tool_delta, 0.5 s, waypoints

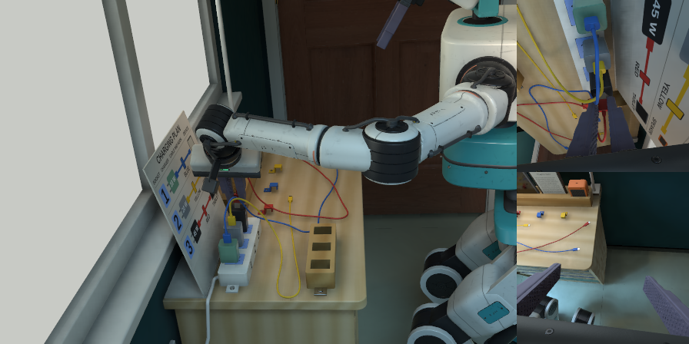R 293 432 1611, -52 85 -6, 17 17 97, 128. L -108 592 1105, 1 83 55, -99 -7 12, 15. Camera 709, -5 44 90, 99 10 0

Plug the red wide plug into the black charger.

R500500500 L511504506507492495485
